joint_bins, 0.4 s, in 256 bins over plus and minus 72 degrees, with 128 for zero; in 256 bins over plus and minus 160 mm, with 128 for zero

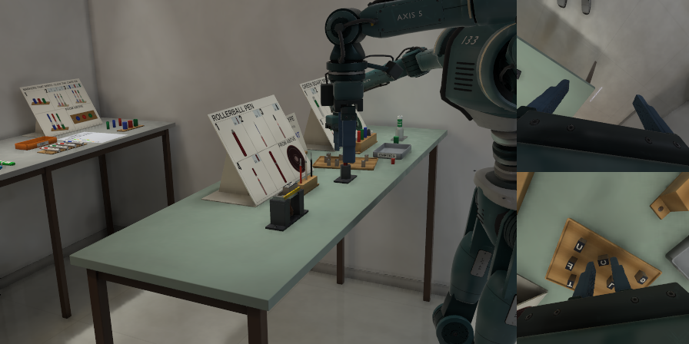R joints 54 77 -77 50 -82 68 31, 365 -677 54, 1 1 -100, -86 -51 -1, 27. L joints -26 118 25 101 114 -82 21, 419 407 306, 0 0 -100, 0 100 0, 110. Torso joints 493. Base. Camera 487 1412 543, 9 -96 -27, -100 -8 -4

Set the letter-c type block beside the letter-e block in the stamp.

127 126 128 126 128 127 129 62 128 128 128 128 128 128 128 255 128 128 128 128
